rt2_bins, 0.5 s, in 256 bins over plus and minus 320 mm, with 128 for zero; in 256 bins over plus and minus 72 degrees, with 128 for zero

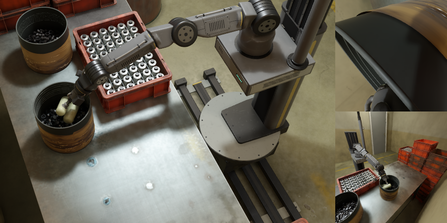R 878 -11 147, 71 0 -70, -70 9 -71, 0. Base. Camera 1014 1088 1734, -26 -49 -83, -91 41 4

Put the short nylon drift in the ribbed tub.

0 128 128 128 128 128 128 0 128 128 128
